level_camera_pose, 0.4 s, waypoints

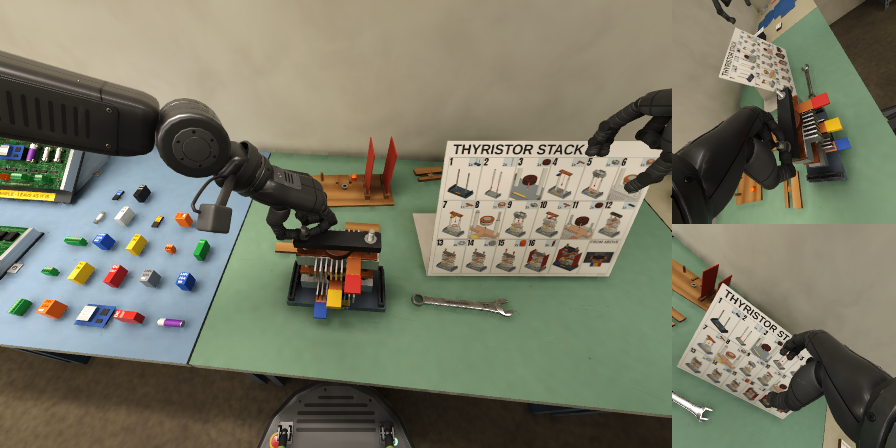R 404 247 303, 0 100 0, 0 0 100, 62, tips 15 8 124, 23 85 125, 6 85 126, -10 41 66, -21 39 59. L -52 364 262, 0 100 0, -98 0 -22, 7, tips 17 -30 106, 18 -61 108, 6 -44 74, -9 -40 66, -22 -40 59. Base. Head 0 48. Camera 564, 0 79 62, 100 0 0
R601562326500600500500500600062t500500500i500500500m500500500r500500500l500500500 L487591316500600500402500478007t500500500i500500500m500500500r500500500l500500500 B500500500 E500500

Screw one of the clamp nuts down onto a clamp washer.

R601562326500600500500500600063r500500499l500500499 L487591315499600500413499549000t501490495i501509496m500500495r500500495l501500497 E501500
